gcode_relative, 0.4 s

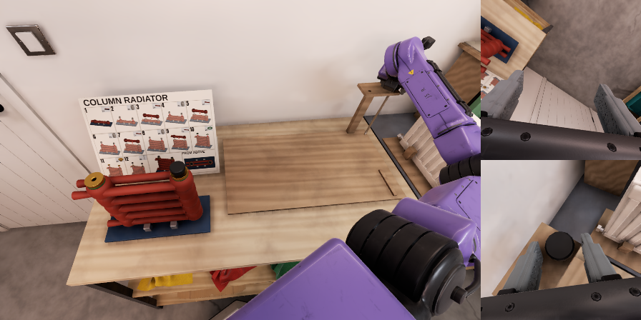R 385 -828 265, 16 -68 -72, -98 -22 0, 52. L 469 372 460, 0 0 -100, 0 100 0, 94. Base. Head -33 52. Camera 114 -42 695, 52 -34 -78, -54 -84 0

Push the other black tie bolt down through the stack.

T1 G91 G1 X0.2 Y-0.5 Z-0.7 A0.0 B0.0 C0.0 S23.9
